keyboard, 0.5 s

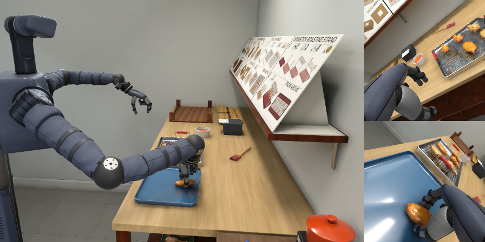R 17 549 1040, 0 100 0, -14 0 99, 39, tips 15 17 124, 24 72 126, 7 71 126, -10 40 66, -21 39 59. L -225 402 1604, 14 99 0, -99 14 2, 55, tips 15 -12 125, 24 -81 125, 6 -82 125, -10 -40 66, -21 -39 60. Base. Camera 1471, 0 28 96, 100 -1 0

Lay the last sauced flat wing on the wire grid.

R> d1 r31 w3 e1 x17 thumb 0 5 -1 index 0 -3 0 middle -1 -4 -2 ring 0 0 -5 little 1 1 -4 L> x1
